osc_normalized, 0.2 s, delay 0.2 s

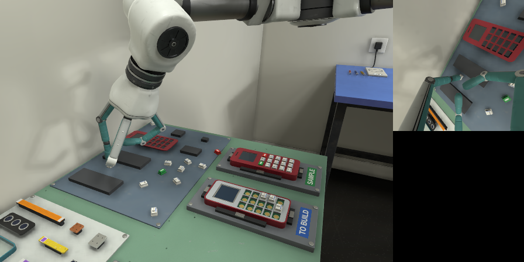R 591 247 825, 45 21 -87, -79 -36 -50, 9, tips 0 0 200, 13 8 146, -14 8 146. Base. Camera 117 402 1105, 70 -57 -43, -63 -78 -1

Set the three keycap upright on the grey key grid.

[-0.017, -0.005, 0.004, 0.000, 0.000, 0.000, 0.90, 0.000, 0.000, 0.000, 0.000, 0.000, 0.000, 0.000, 0.000, 0.000, 0.000, 0.000, 0.000]
